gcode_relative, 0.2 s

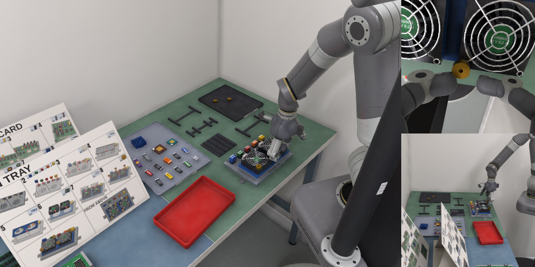R 391 77 70, 0 0 -100, 58 -82 0, 20, tips 0 -24 158, 30 124 157, 0 19 159, -30 125 157. Base. Camera -386 576 885, 75 -19 -63, -27 -96 -3

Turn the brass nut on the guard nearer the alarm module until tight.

G91 G1 X15.5 Y7.1 Z0.0 A0.0 B0.0 C0.0 S21.4
M100 (middle) 0.0 1.3 0.3
M100 (base) -0.4 0.0 0.1
